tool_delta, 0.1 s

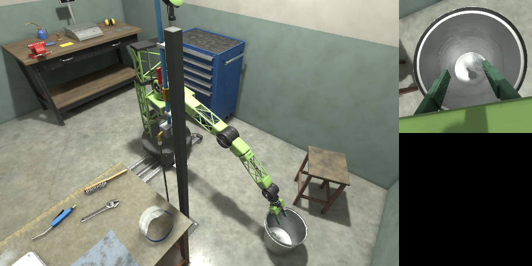R 598 1466 755, 43 81 -41, -70 1 -71, 72. Base. Camera 1744, 1 66 75, 100 -1 0

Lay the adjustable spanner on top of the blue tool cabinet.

R506500489500500500500 B500500500
